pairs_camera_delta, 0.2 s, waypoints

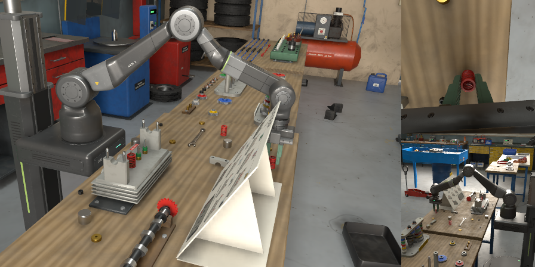R 239 87 1224, -5 92 39, 96 16 -24, 24. Base. Camera 1400, 5 -92 -40

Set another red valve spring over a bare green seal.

position x=+0 y=-14 z=-6 rotation rx=+0.1 ry=+0.0 rz=+0.0 grip=-23 | base forward=+0 left=+0 turn_left=+0.0
